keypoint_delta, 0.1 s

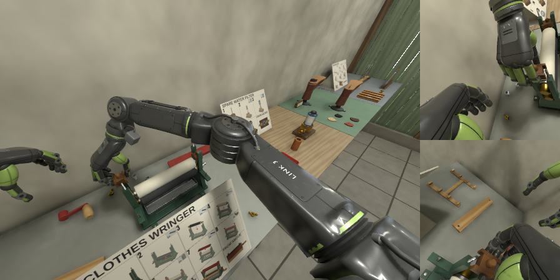R -287 395 290, 8 100 2, -79 7 -60, 30, tips 15 27 124, 21 71 126, 4 72 125, -13 65 122, -28 67 109. L -429 333 230, 0 100 0, -18 0 -98, 70, tips 15 -4 124, 21 -89 125, 4 -89 125, -13 -90 122, -28 -91 108. Base. Head -14 40. Camera 669, 0 64 77, 100 0 0

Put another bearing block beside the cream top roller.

R500511499487502492511499510t501508499i500494499m500497499r500500500l500501500 L500500500501500504499500495t500500500i500499500m500499500r500500500l500500500 B500500500
